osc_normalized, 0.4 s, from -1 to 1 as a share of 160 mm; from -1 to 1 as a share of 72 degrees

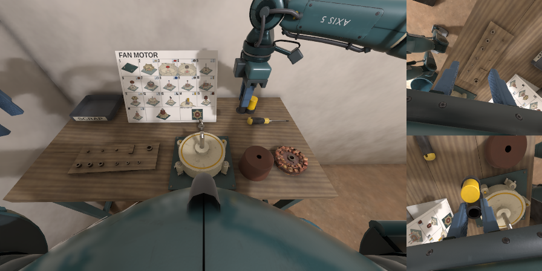R 468 -122 229, 1 1 -100, -100 -2 -1, 22. L 311 389 296, 1 1 -100, 94 34 1, 51. Base. Head 0 50. Camera 106 0 491, 64 0 -77, 0 -100 0

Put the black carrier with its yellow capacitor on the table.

[0.162, -0.276, -0.406, 0.000, 0.000, 0.000, 1.00, 0.000, 0.000, 0.000, 0.000, 0.000, 0.000, 0.07, 0.000, 0.000, 0.000, 0.000, 0.000]
